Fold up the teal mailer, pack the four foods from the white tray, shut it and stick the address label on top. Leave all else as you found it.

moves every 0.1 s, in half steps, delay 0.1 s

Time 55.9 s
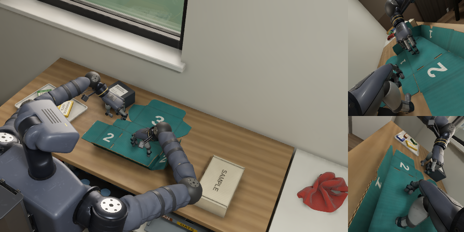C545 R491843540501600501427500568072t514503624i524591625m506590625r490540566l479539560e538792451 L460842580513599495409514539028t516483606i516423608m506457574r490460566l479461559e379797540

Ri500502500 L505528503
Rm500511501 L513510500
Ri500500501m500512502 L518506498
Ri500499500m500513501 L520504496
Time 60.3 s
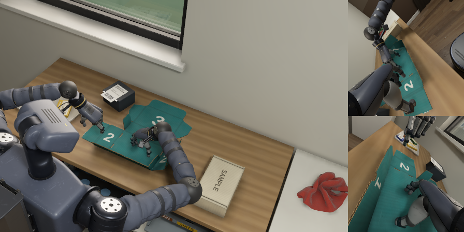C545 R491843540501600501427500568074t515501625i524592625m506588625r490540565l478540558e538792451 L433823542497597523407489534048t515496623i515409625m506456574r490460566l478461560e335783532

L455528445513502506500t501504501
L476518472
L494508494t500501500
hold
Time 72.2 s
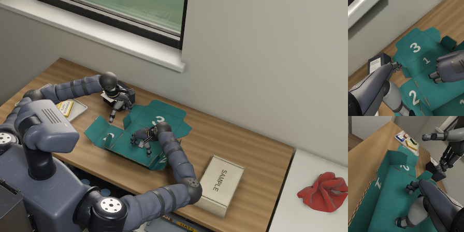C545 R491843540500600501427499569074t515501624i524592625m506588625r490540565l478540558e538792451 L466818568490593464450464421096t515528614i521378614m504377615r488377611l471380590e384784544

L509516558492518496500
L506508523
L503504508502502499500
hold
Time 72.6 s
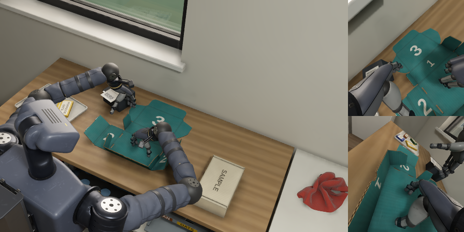C545 R491843540500600501427499569074t515501624i523592625m506588625r490540565l478540558e538792451 L467819575489592462443463426096t515528613i521378614m504377615r488377611l471380590e387784544

hold
L503504503
hold
L506532500501500502500
L513576496501502504500
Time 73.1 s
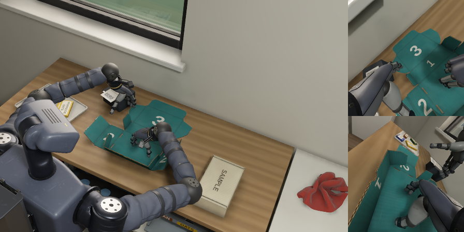C545 R491843540500600501427499569074t515501624i523593625m506588625r490540565l478540558e538792451 L467819575489592462443463426096t515528613i521378614m504377615r488377611l471380590e387785544

L513586487501502504500
L504558486
L496526487
L493512485
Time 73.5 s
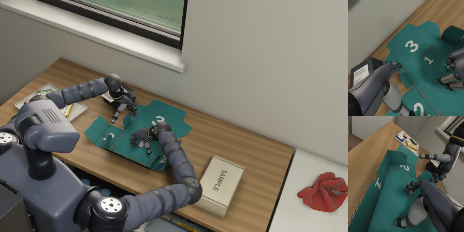C545 R491843540500600501427499568074t515501624i524592625m506588625r490540565l478540558e538792451 L468833571487592464443463426096t515528613i521378614m504377615r488377611l471380590e386791542

L496504489
L498500494
L497494492502498499500
L498484486504498499500m500504501
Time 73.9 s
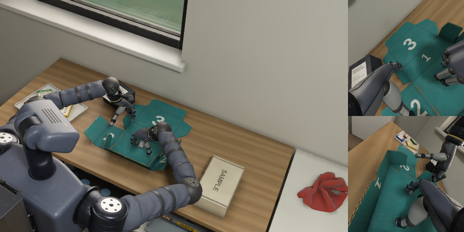C545 R491843540500600501427499569074t515501624i524592625m506588625r490540565l478540558e538792451 L467833568487592464444463426096t515528613i521378614m504374614r488377611l471380590e383791542

L496480482504496499500
L495480478504492499500m501507502
L495482472506488500500m501508503
L495484466508486499500m501510504
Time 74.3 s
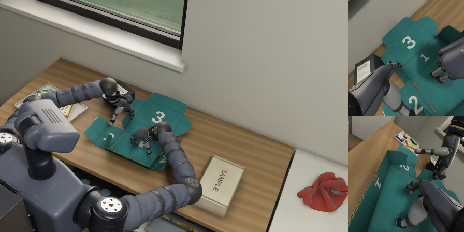C545 R491843540500600501427499568074t515501624i524592625m506588625r490540565l478540558e538792451 L466828564491594468447468422096t515529613i521378614m503371612r488377611l471380590e380791543

L495490460509482501500m501512505
L495496453507476502500m501513505
L496502449508476504500m501514505
L496510449508476506500m500514506
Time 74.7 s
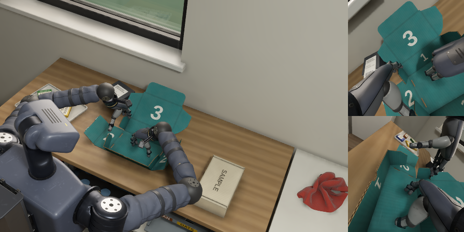C545 R491843540500600501427499568074t515501624i524592625m506588625r490540565l478540558e538792451 L465825556495597474459475412096t515529613i521378614m505373612r488377611l471380590e378792542

L493520447510480505500m499514506
L488532443514484504500m499514506
L487544454523488501500m499514505
L491554473536494494500
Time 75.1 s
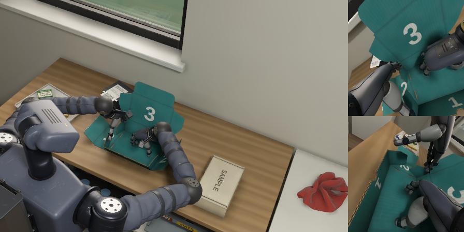C545 R491843540500600501427499569074t515501624i523593625m506588625r490540565l478540558e538792451 L462827545497599487472487405096t515529613i521378614m505381616r488377611l471380590e379795541

L497548491537498492500m499506502
L499544496527500493500m499504502
L500534500514500498500m499504503e496510495
L501526504m499504503
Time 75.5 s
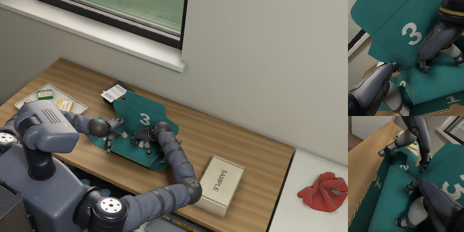C545 R491843540501600501427499569074t514501624i523593625m506589625r490540565l478540558e538792451 L462833543505599514473515405096t515529613i521378614m504380615r488377611l471380590e377799540

Lm499504503
Lm499504502
Lm500504502
L503520508494500502500
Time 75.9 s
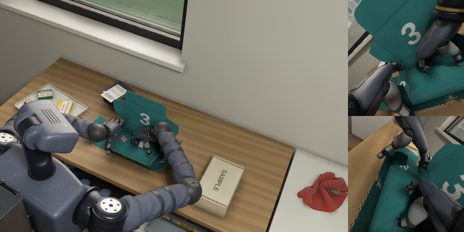C545 R491843540501600501427499569074t514501624i523593625m506589625r490540565l478540558e538792451 L462834542505599516473516405096t515529613i521378614m503379615r488377611l471380590e377799540

Lm501503502
L504524511503500501500
L506532519514500498500
L508540523522498495500m501503502
L506544517523500494500
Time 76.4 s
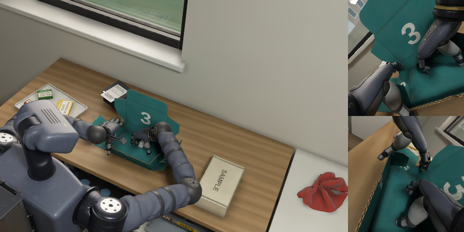C545 R491843540501600502427500569074t514501624i523593625m506589625r490540565l478540558e538792451 L462835544507597525474526407096t515529613i521378614m503376614r488377611l471380590e377801539

L504538511516500497500t501500500
hold
L503520508496500501500t501499501m502510505
Lt501499501m502511505
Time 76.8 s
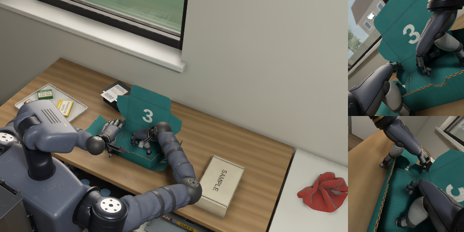C545 R491843540501600501427499569074t514501624i523593625m506589625r490540565l478540558e538792451 L463838546510592537476538411096t515530613i521378614m503373613r488377611l471380590e377803538

Lm502512505
L502518506m502513506
L501518502m502514506
L500518500m501514506
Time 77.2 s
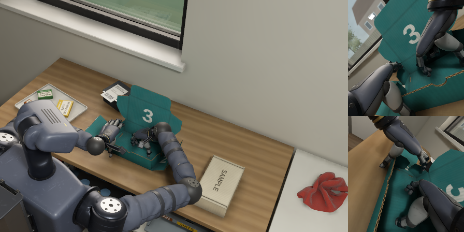C545 R491843540501600501427499569074t514501624i523593625m506589625r490540565l478540558e538792451 L463838545511592537476539411096t516529613i521378614m504373613r488377611l471380590e377803538

L500518500t500499500m501515505
L501518502
hold
Lm501512505
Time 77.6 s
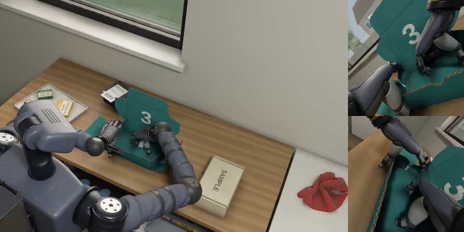C545 R491843540501600501427499569074t514501624i523593625m506589625r490540565l478540558e538792451 L462838544511592537476539411096t516529613i521378614m504377614r488377611l471380590e377803538

Li500503502m500504502r500506505l501506506
Lt500495503i500505503m500502501
R505514496 L502518506t500491505i500507503m500503501
R506474494 Lt500493504
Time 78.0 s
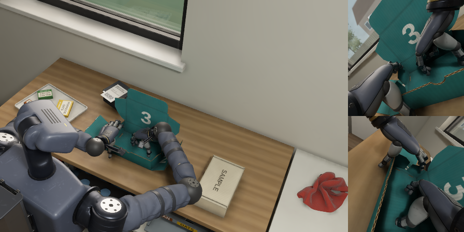C545 R491843540501600501427500569074t514502624i523593625m506589625r490540565l478540558e538792451 L462838544511592537476539411096t516526615i521382616m504374613r488382615l472386595e377803538

R510432492e516462497 Lr500502501
R515400493501496502500t500499500m500501500r500500501l500499501e520450496 Lt500501500i500499500
R529398484504488507500e523460482 Lt500503499m501508505l500501501
R548404474508478512500e527472468 Lt500503498r500502501l500502501
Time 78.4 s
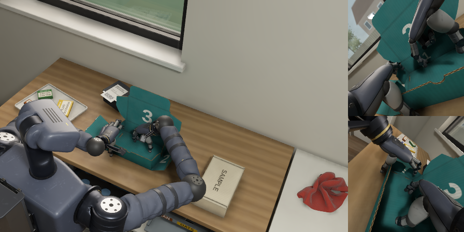C545 R494828538500600500426500567074t515503624i523591626m506592625r490540565l478539559e542784449 L463839545511592537476538411096t515522618i521384617m504372611r488383616l472386595e377804538

R565420466511474515500 Lt500502498r500502501l500502501
R568442463512476517500i500501500m500499500 Lt500502498m500509505r500503501l500501501
R570464462510482518500t500501500 Lt500502499
R570482464508486518500t501506500i500498500m500497500r500500499 Li500499500
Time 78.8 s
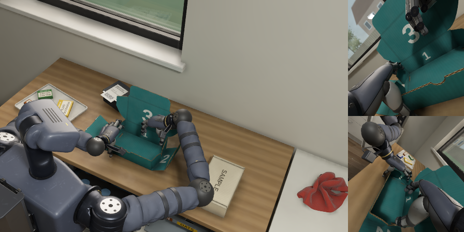C545 R506813530489599508416486553074t515502624i523592626m506592625r490540566l478539559e548783439 L463839545511592537476538411096t515525615i521384617m504371611r487385617l472388597e377803538

R572492464508490518500t500503500m500496500r500500501 Lt500502499
R572496464508494518500t500504500i500496500m500495500e515508457 Lm500508505
R565498468508496516500t500504500i500492500m500495500
R553500476506496513500i500497500m500495500
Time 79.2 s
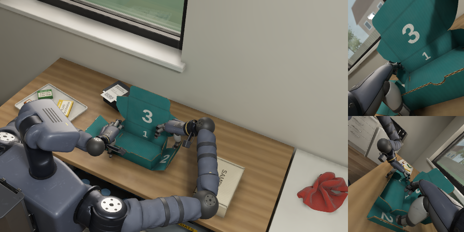C545 R521810522475596514416471546065t515507625i523588626m506587625r490540566l478539559e551785430 L463839545511592537476539411096t516526614i521383617m504371612r487385617l472389597e377803538

R534502487504498507500t500504500i500497500m500496500
R513502496501498504500t500501500i500500499m500499500
R503502501t500507500i500496500m500497500r500500498l501500499
Rt500501500i501500500m500499500r500500499l501500500
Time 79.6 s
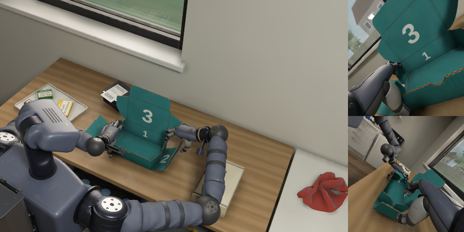C545 R527810519469594516417465543057t515511625i523584625m506583625r490540566l478539559e551787429 L463839545511592537476539411096t516526614i521383617m504371612r487385617l472389597e377803538

Rt500508499i500496500m500495499r500500499l500500499
Rt500498500i500499500m500501500r500500501l500500501
hold
R500500500
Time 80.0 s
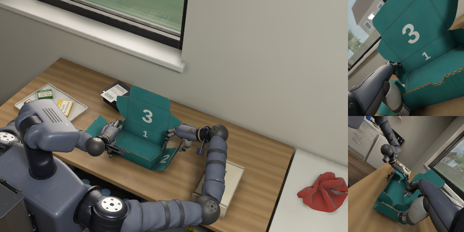C545 R527810519470594516417466543053t515513624i524581626m506581625r490540566l479539559e551786429 L463839545511592537476539411096t516526614i521383617m504371612r487385617l472389597e377803538

hold
hold
R506504500501500502500t500501500i500499500m500499500
R544518488508500516500t500504500i500498500m500498500r500500499
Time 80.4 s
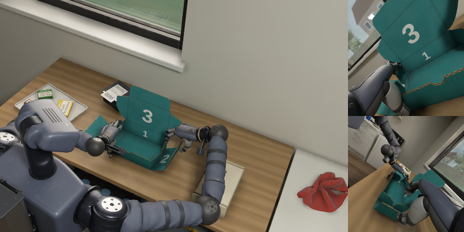C545 R527810519469594516417465543054t515512625i524581626m506582625r490540566l479539560e551787428 L463839545511592537476539411096t516526614i521383617m504371612r487385617l472389597e377803538

R580536476514500529500t500508499i500496499m500496499r500500498l500501498
R577562477513500525500t500503500i500498500m500498500r499500500l500501500
R544576488507500515500t500498500i500501500l500500501
R509574501501500504500r500500501e489524506
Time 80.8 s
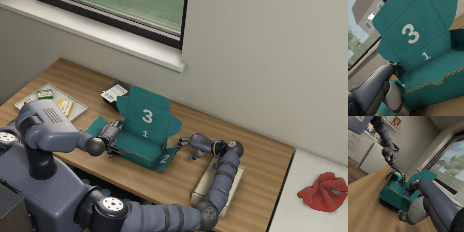C545 R540820515454586524424448539047t515516624i524579625m506579625r490540566l479540559e549794427 L463839545511592537476539411096t515526614i521383617m504371612r487385617l472389597e377803538

R485558511i500501500
R463530521
R447506526501500504500
R444494527507500515500m500501500
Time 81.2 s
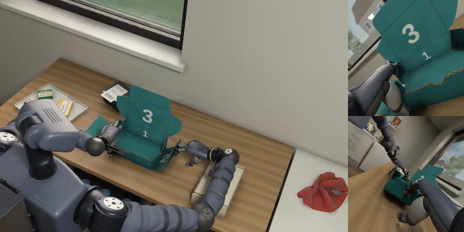C545 R533827518454585524424448539050t515514624i524580625m506579625r490540566l478539560e548798428 L463839545511592537476539411096t515526614i521383617m504371612r487385617l472389597e377803538

R447498526512500523500
R453504524513500525500
R457508523513500525500e482530510
R457512523508500518500
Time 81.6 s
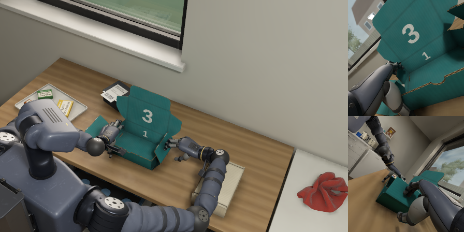C545 R522827523440573531435432533050t515514624i524580625m506580625r490540566l478539560e544804430 L463839545511592537476539411096t515526614i521383617m504371612r487385617l472389597e377804538

R457514523505500509500m500499500
R455510523i500499500
R455508523499500498500t500501500
R459510522491500484500t500506500i500497500m500498500r500500499l500500499
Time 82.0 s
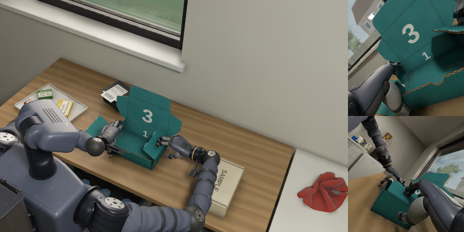C545 R513829528437570533437429532050t515514624i524579625m506579625r490540566l478539560e541808432 L463839545511592537476539411096t515526614i521383617m504371612r487385617l472389597e377804538

R465512520483500468500t501511499i500495500m500496499r500500497l501500497
R473514515476500453500t500508499i500496500
R482518510471500444500t500506499i500497500m500496500r500500497l501500497e521436520
R488518508472502446500l500501498
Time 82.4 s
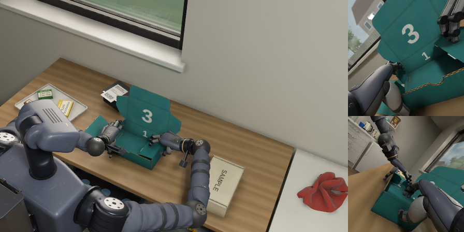C545 R508832530462590520420457541039t515521624i524575625m506575624r490540563l479539557e544799436 L463839545511592537476539411096t515526614i521383617m504371612r487385617l472389597e377803538

R492520507476502453500i500498500r500501498 Lt500502499i500496497m500507503r501492494l499492493
R495518504479500463500t500505500i500497500m500497500 Li500498498r501494496l500495495
R501514502483500468500 Lt500501500i500501501m500509505r501502502l500502502
R503510501487500473500t501505500i500497500m500497500
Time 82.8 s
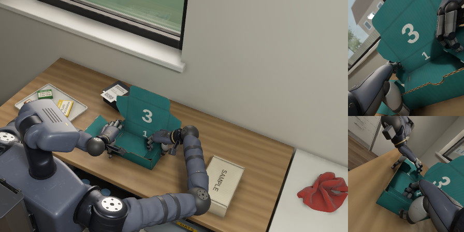C545 R508835530490599505412489546033t515524624i524572625m506573625r490541561l479540555e545790442 L463839545510592537476538411096t515528614i521381616m504370611r487380614l472385594e377803538

R504508499489500480500t500505500i500497500m500497500 Lt500499500
R504506501492500490500i500497500m500497500
Rt500504499i500497499m500496499
R503504501499500498500i500496499m500496499
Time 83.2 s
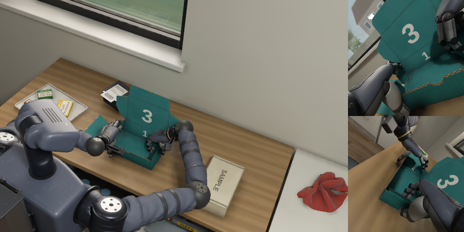C545 R509836530500600500411500546027t515528624i524570625m506571625r490541561l479540555e544788444 L463839545511592537476539411096t515526615i521383617m504371612r487384617l472389598e377803538

Rt500503499m500496499
hold
hold
L501512502494498502500
L504514499494494502500
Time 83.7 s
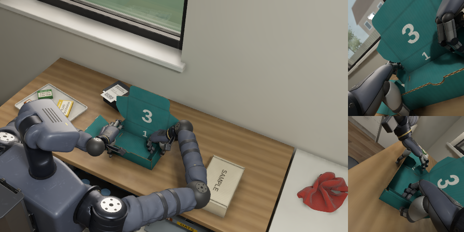C545 R509836530500600500411500546026t515528623i524569625m506570625r490541561l479540555e544788444 L463839545511592537476539411096t515525615i521383617m504371612r487384617l472390598e378804537

L506514498495490504500
L505514496497488503500
L505512496496488501500e520504498
L503512497496492501500
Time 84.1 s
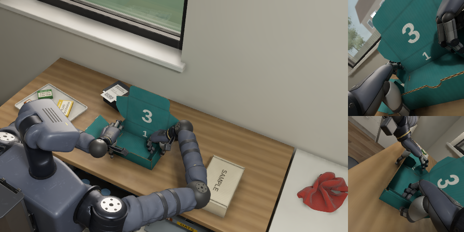C545 R509836530500600500411500546026t515529623i524569625m506570625r490541561l479540555e544788444 L464839544508592539482540410096t515525615i521383617m506369612r487384617l472390598e382805537

L502512499494494502500t500502499m498511505r500503501
hold
hold
hold
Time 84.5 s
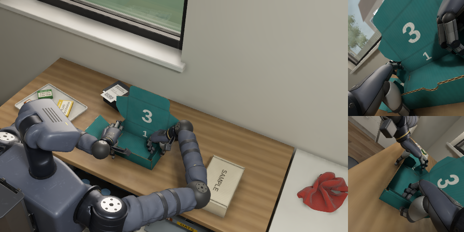C545 R509836530500600500411500546026t515529623i524569625m506570625r490541561l479540555e544788444 L464839544507592539485540409096t515525615i521383617m506369612r487385617l472390598e384805537

R506504498511500522500
R509506497519500540500
R511510496518500536500t500505500i499497500m500497500
R508508497512500523500i499496499m500496499r500501499l500500499e501524479
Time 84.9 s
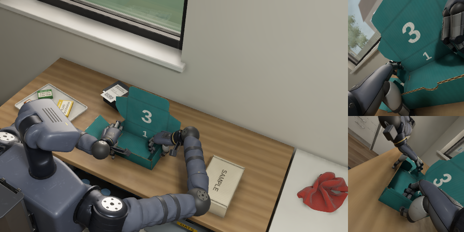C545 R509836529481598510413478545024t515529623i524569625m506569625r490541561l479540555e545794439 L464839544507592539485540409096t515525615i521383617m505370612r486386617l472390598e384805537

R508510497506500513500t501504499i499495499m500495499r500500498
R508512497t501506499i500494499m500494499l500500498
R508512497t501507498m500494498r499500498l500501498 Lt500503499i500496497m499507503r501491494l499491492
R509514497t501508498i499493499m500493498 Lt500504498i500495496l500492493
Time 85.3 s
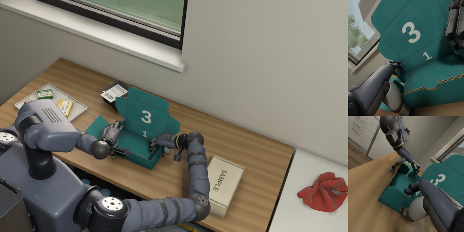C545 R510836529476596514415472544021t515531623i524567625m506568625r490542559l478541553e545796437 L464839544507592539485540409096t515526614i521382617m505370612r486384616l472387596e384805536

R509514497t501509498i499492498m499492497r500501498l500501498 Lm498509504r502492494l500494494
R509514497 Lt500502499m499511505r501497497l500498498
R511514496r500500498 Lm499512505r500499499
R511514496496502499500t501507498 Lm500513505
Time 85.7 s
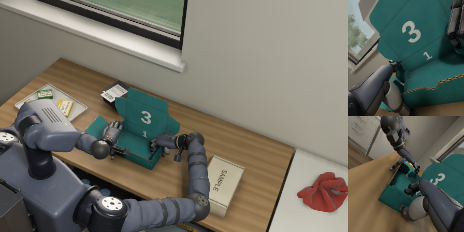C545 R510836529476596514414472543019t515533623i524567625m506567625r490544557l478541552e545796437 L464839544507592539485539409096t515530613i521378613m503371612r488376610l471382591e384805536

R508516497492502490500 Lm500513506
R504516501487500479500 Lm500513506
R501518502478500465500 Lt500499500m501513506
R499520503474500458500t500505499 Lm501513505
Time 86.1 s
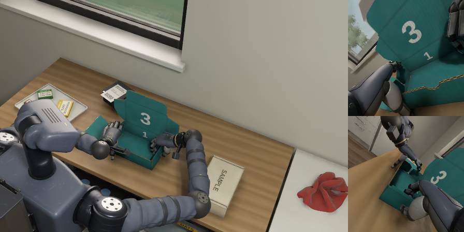C545 R511837529490599506412488545016t516534623i524565625m506566624r490543556l478541551e545791440 L464839544507592539485540409096t515530613i521378613m503375613r488376611l471381590e384805536

R501524502481502466500 Lm501513505
R504530499490502482500 Lm501514505
R508540497494500494500i500497500m500497500
R509548497t501508498e495510504
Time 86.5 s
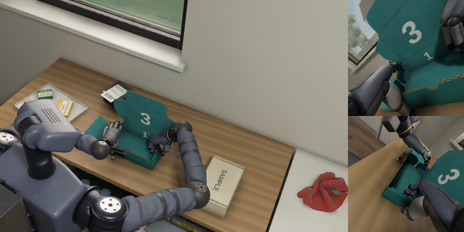C545 R510838529506600499411505546012t515534623i523561624m506562623r490543555l478542551e544788445 L464839544507592539485540410096t515529613i521378613m504376614r488376611l471381590e384805536

R511548494i500498500m500498501r500500501 Lm501514505
R511546494t501510497i499498499m500498500 Lm500514505
hold
R511544494492502503500
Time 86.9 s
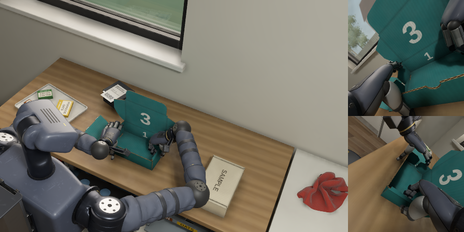C545 R510839529507600500411507545011t516533623i523560623m506560623r490543554l478541551e544787445 L464839543507592539485540410096t515529613i521378613m505377614r488376611l471381590e384805536

Ri500499500 Lm500514505
hold
hold
Lm499514505
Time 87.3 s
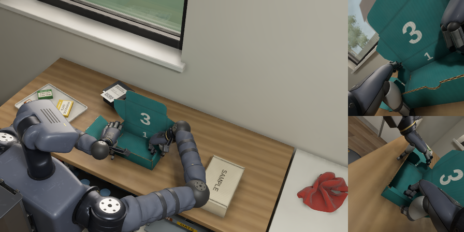C545 R510839529508600500411507545011t516533623i523560624m506560623r490543554l478541551e544787445 L464839544507592540485540410096t515529613i521378613m505377614r488376611l471381590e384805536

hold
Lm499514505
Lm499514506
R513544494
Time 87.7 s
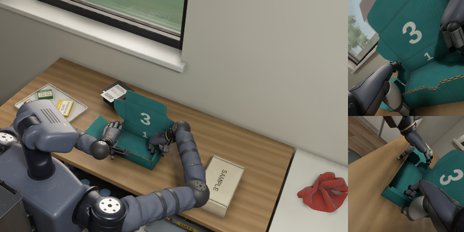C545 R510839529508600500411507545011t516533623i523560624m506560623r490543554l478541551e544787445 L464839544507592540485540410096t515529613i521378613m504377615r488376611l471381590e384805537

R513550494
R513554494
hold
hold
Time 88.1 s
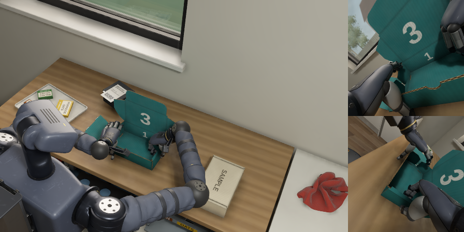C545 R510839530509600501411508545012t516532623i523560624m506560623r490543553l478541551e544787445 L463839543507592540485540410096t515529613i521378613m504377615r488376611l471381590e384805537

Lm500515504
hold
hold
hold
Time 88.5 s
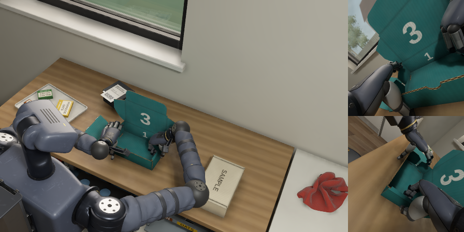C545 R510839530509600501411508545012t516532623i523560624m506560623r490543553l478541551e544787445 L463839544507592540485540410096t515529613i521378613m505377615r488376611l471381590e384805537

hold
R514536491493504511500t501514496i500497500m500498500 Lm499514504
R514520491497504516500t502525490i499492497m500492497r500500504
R513510494500502519500t504532486i498488496m500489495
R513502494502502520500
